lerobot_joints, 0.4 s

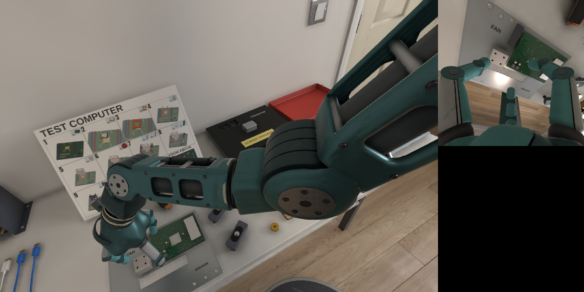R joints -97 25 59 28 -55 130, -14 479 73, 4 0 -100, 72 -69 3, 74, tips 0 -50 153, 38 22 153, -37 22 153. Torso joints 829. Base. Camera -114 183 559, 65 36 -67, 37 -92 -13
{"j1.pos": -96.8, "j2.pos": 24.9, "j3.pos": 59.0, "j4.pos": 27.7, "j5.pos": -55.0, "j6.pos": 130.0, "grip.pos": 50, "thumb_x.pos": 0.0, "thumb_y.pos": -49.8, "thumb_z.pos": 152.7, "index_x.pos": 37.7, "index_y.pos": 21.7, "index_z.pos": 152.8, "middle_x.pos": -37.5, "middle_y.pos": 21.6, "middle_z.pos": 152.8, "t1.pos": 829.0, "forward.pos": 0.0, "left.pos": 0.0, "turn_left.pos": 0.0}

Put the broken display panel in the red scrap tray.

{"j1.pos": -91.1, "j2.pos": 9.4, "j3.pos": 89.2, "j4.pos": 18.2, "j5.pos": -64.3, "j6.pos": 148.1, "grip.pos": 33, "thumb_x.pos": 0.0, "thumb_y.pos": -31.2, "thumb_z.pos": 152.7, "index_x.pos": 27.4, "index_y.pos": 16.1, "index_z.pos": 152.8, "middle_x.pos": -27.4, "middle_y.pos": 16.1, "middle_z.pos": 152.8, "t1.pos": 829.0, "forward.pos": 0.0, "left.pos": 0.0, "turn_left.pos": 0.0}
